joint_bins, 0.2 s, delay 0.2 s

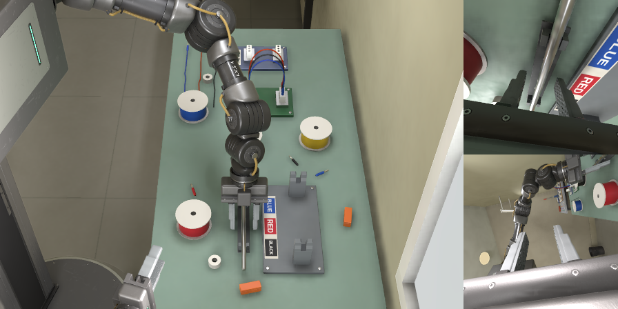R joints 55 53 -100 94 12 50 -34, 460 -154 245, 0 100 4, 0 4 -100, 40. L joints 65 24 -103 73 -43 -6 61, 554 140 20, 10 -33 -94, 96 29 0, 44. Torso joints 854. Base. Camera 822 -816 1358, -20 64 -74, 95 30 0

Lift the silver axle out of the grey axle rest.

128 128 128 128 128 128 128 94 128 128 128 128 128 128 128 1 128 128 128 128
